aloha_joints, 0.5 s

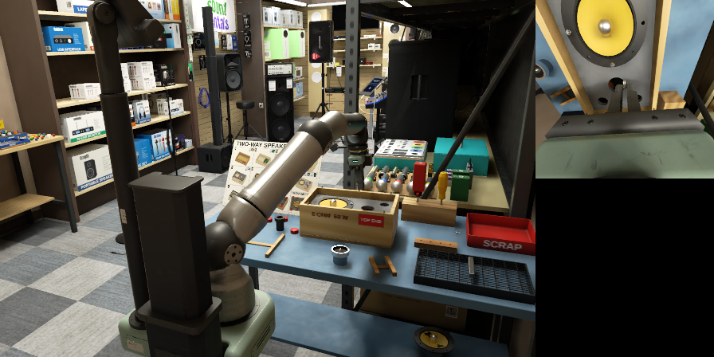R joints 28 54 32 52 -32 80 -93, 695 -193 171, 0 -10 -99, 100 1 0, 8. Torso joints 468. Base. Camera -688 -463 655, 86 40 -31, 40 -91 -4
[0.486, 0.935, 0.558, 0.900, -0.552, 1.401, -1.618, 0.07, 0.468, 0.000, 0.000, 0.000]

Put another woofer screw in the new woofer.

[0.318, 1.027, 0.553, 0.772, -0.576, 1.442, -1.500, 0.05, 0.468, 0.000, 0.000, 0.000]
